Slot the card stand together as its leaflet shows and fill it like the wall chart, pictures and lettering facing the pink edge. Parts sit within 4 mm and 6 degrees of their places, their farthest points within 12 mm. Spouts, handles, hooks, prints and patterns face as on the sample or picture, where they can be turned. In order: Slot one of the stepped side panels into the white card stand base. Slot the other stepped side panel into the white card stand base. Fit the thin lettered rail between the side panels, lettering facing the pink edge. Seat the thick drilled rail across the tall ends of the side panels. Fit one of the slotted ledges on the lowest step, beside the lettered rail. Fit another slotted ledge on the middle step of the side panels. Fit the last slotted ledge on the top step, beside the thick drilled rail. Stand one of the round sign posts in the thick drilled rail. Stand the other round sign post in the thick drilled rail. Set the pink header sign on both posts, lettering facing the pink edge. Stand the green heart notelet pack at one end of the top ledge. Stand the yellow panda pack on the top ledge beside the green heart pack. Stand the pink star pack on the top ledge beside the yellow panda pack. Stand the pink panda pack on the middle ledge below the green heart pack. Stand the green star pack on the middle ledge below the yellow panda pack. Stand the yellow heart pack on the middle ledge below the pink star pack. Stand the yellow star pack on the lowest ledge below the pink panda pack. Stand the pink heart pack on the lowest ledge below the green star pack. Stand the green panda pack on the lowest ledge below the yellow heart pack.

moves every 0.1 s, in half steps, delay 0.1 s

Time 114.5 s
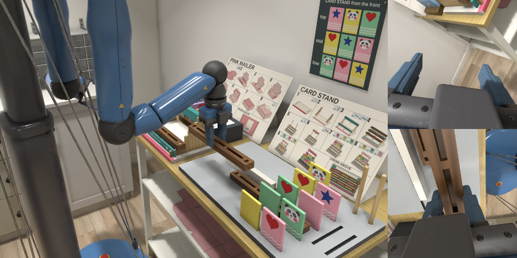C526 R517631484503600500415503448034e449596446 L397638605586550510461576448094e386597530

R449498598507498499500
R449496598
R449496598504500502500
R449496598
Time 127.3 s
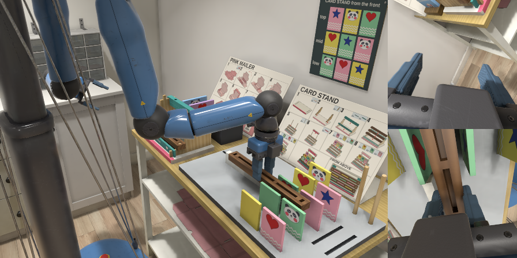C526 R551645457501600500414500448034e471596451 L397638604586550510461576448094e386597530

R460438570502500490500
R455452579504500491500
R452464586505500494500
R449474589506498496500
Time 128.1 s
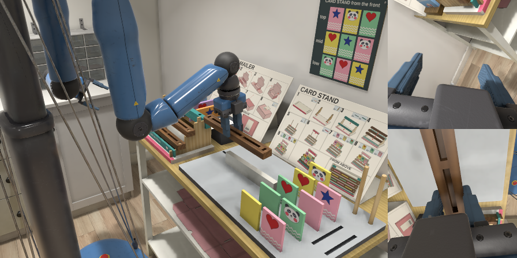C526 R530625494512599506415513449034e459597452 L397638605586550510461576448094e386597530

R447486592508498501500
R446486594509500500500
R446488594508500501500
R447488592507498503500
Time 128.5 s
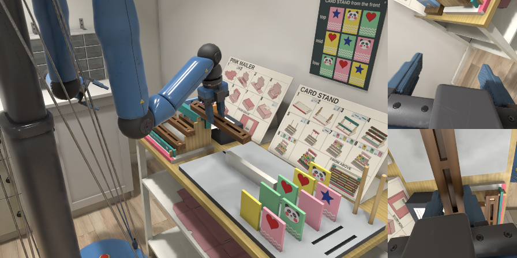C526 R518622514512599511416516449034e460597454 L397638605586550510461576448094e386597530

R447488592505498502500
R445488592505500504500
R445486592505500504500
R447488592503498503500
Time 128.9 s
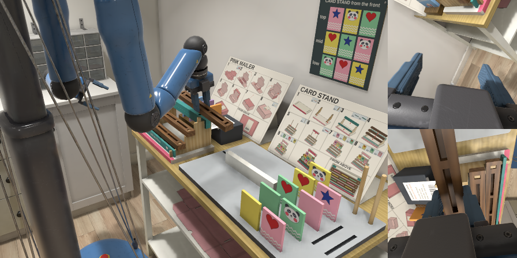C526 R506620534509599514415515449034e463596462 L397638605586550510461576448094e386597530

R445490592502498505500
R445494592502500505500
R446502590498500505500
R448510586496500505500
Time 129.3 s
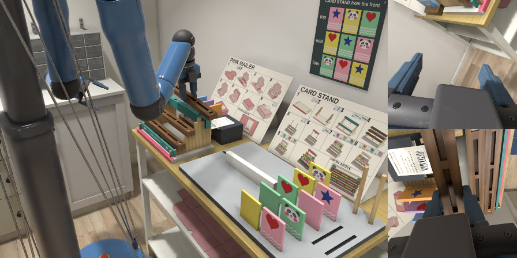C526 R493618555506599515415513448034e466593475 L397638605586550510461576448094e386597530

R457520571491500505500
R469530545484498506500
R483530523482498505500
R492524507487500505500
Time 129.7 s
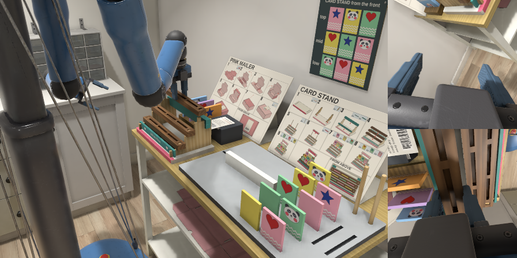C526 R485623567502600507415506447034e466588489 L397638605586550510461576448094e386597530

R497514501492502503500
hold
hold
hold
R500500500
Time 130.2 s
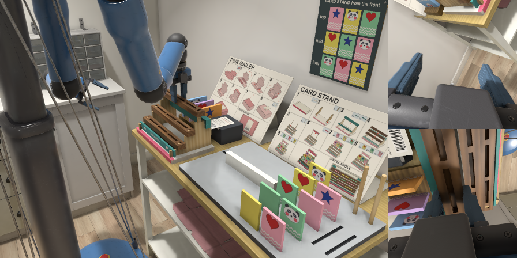C526 R484626568500600499415500447034e466586493 L397638604586550510461576448094e386597530

R500504500
R500506500
R500508500
R499510497
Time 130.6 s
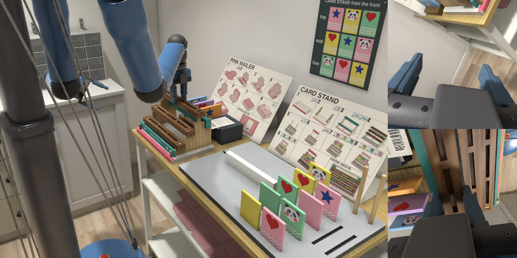C526 R484628568500600500415500447034e466586493 L397638605586550510461576448094e386597530

R499510497
R500510500
R500510500
R500512500
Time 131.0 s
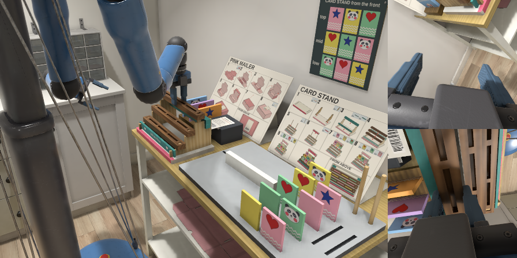C526 R484629568500600500415500447034e466586492 L397638604586550510461576448094e386597530

R500514500
R501514498
R499512497
R499512497
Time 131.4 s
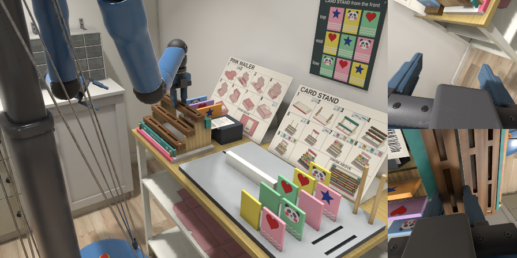C526 R484632568500600500415500447034e466586492 L397638605586550510461576448094e386597530

R499514497
R500514496
R500516496
R500518496
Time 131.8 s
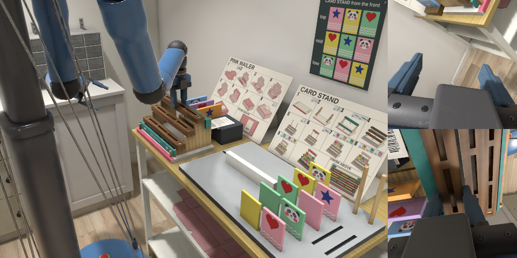C526 R484633568500600500415500447034e466586491 L397638604586550510461576448094e386597530

hold
hold
R499510497 L504490502504500500500
R500502500500500500512 L507478499510500498500
L522472490508498493500
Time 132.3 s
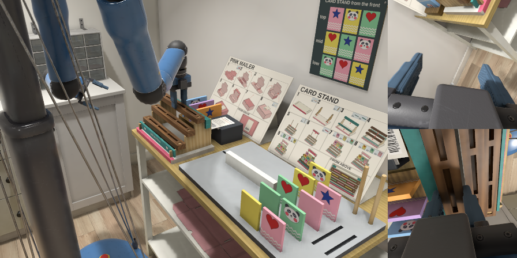C526 R484633568500600500415500447034e466586492 L397637604586550510461577450094e386597530

R500498500 L537474482501498487500
R500484500 L540482479490498482500
R501468498 L533492480480500482500
R507458494505500498500 L529500480473502481500
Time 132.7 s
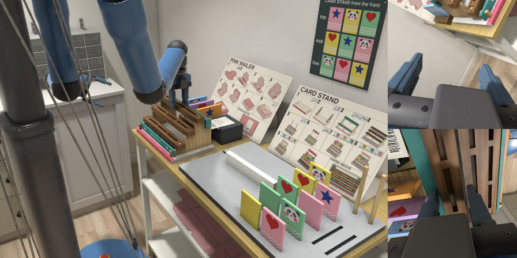C526 R484632568500600500415500447046e466586492 L403632601590542512469580449094e389596525

R517452486511502496500 L525502483471502482500
R538458465511512496500 L522502486468502488500
R558470445510522498488 L517500486467502491500
R570480433510528498500 L517502488466504493500
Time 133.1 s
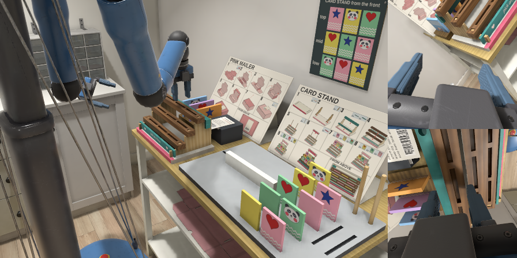C526 R489622564503600506413505451046e467588487 L409632598595532502478570432094e388597526

R574486428508532497479 L517504488467504496500
R574490428508536497500 L517504488467502496500
R574494428508536497500 L517506488467502496500
R574496428507534499500 L519508487466502498500
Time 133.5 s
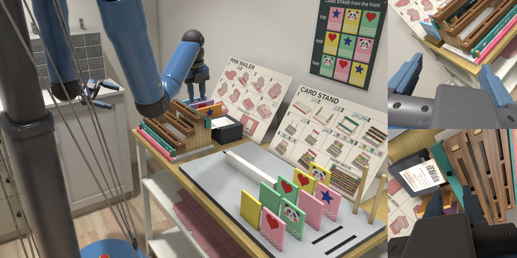C526 R503619551506599512405509470034e469592476 L413633595596528493478554418094e387597528

R574496428506534501500 L520510485467502500500
R574496428506534501500 L520516485471502502500
R573498426505534502500 L519522487476500504500
R573496426505534504500 L514522493482500505500
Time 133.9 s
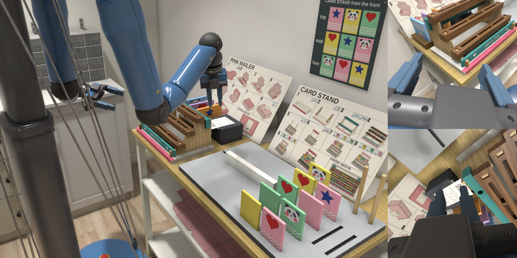C526 R520618535509598516401510498025e470594467 L417635592596524485478531408094e386597529

R572496427505534504500 L506520496489500504500
R572496427506534505500 L501512498
R574496428507534503500
R574496428507534503500
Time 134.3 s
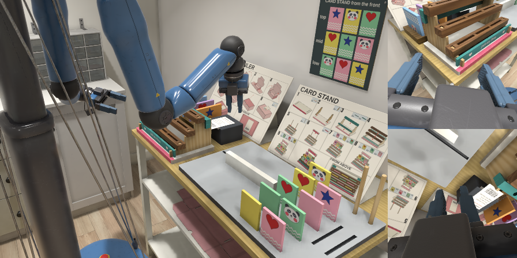C526 R538617516510598518404505528025e474594463 L419640590595525482477519405094e386597530

R572496427507532503500
R572496427506524501500
R574496428504514500500
R574496428
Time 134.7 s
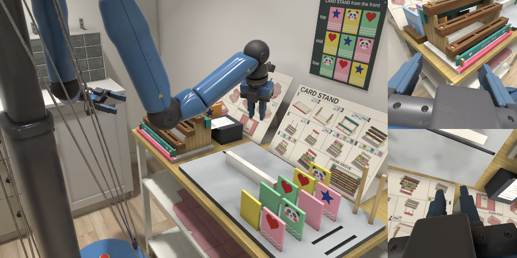C526 R555616500512597521413500549025e480593460 L419640590595525482477519405094e386597529

R573496426
R573496426
R572496427
R572494427
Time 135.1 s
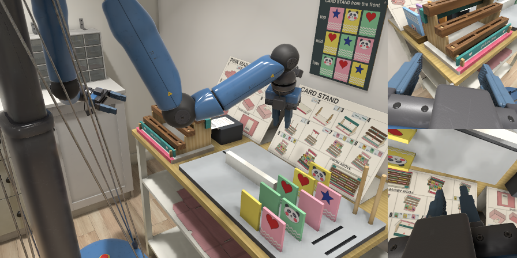C526 R569615485513597522414499551025e491589457 L419640590595525482477519405094e386597529

R573494426
R573496426
R572496427
R573496426
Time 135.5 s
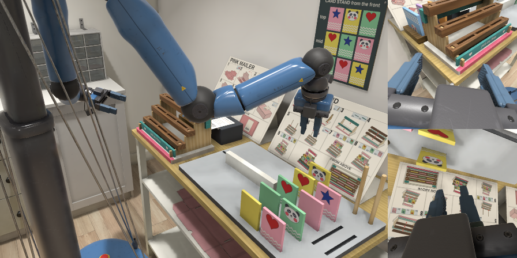C526 R588614467513597522414499551025e505583452 L419640590595525482477519405094e386597529

R573498426
R571502427
R570506428
R561514438
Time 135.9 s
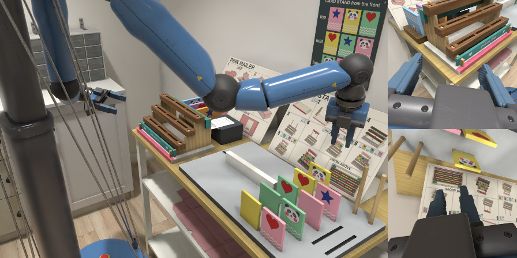C526 R602614452512597522414499551025e518572444 L419640590595525482477519405094e386597529

R551520451
R534522469
R516522483
R506514496
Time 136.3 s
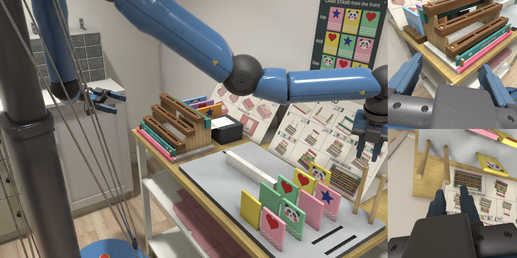C526 R615619439512597522414499551025e529559438 L420640590595525482477519405094e386597529

hold
R499500502
hold
hold
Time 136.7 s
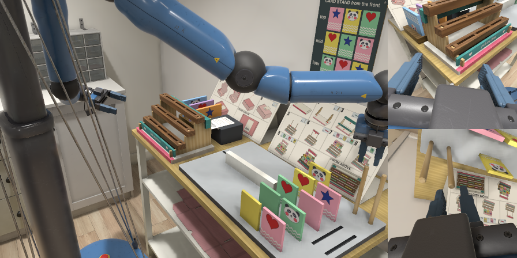C526 R616620438513597522414500551025e530558438 L419640590595525482477519405094e386597529

hold
R500510500
R500522500
R500532500
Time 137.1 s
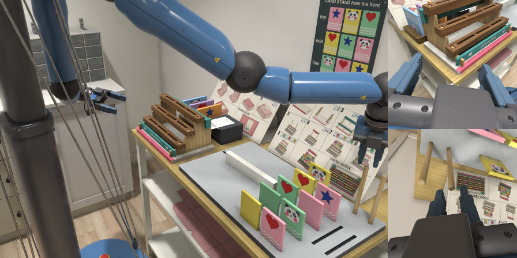C526 R616622438513597522414500551025e530558438 L419640590595525482477519405094e386597529

R500536500
R500532500
R500522500
R500510500
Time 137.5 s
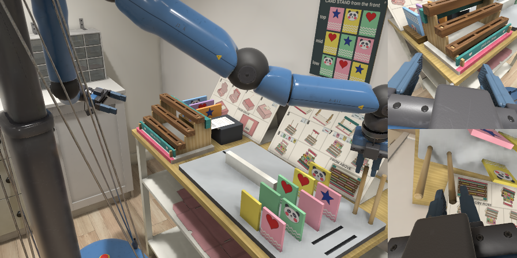C526 R616629438513597522414500551025e531556438 L419640590595525482477519405094e386597529

R500502500
hold
R500500500500500500482
hold
R500498500
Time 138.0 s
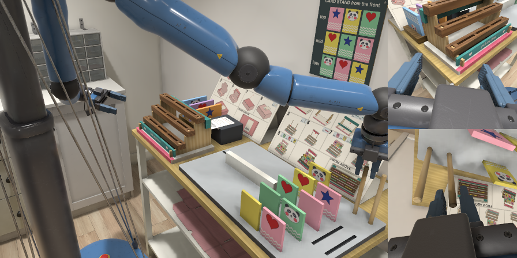C526 R616631438513597522414500551025e532555438 L419640590595525482477519405094e386597529

hold
hold
hold
R500498500
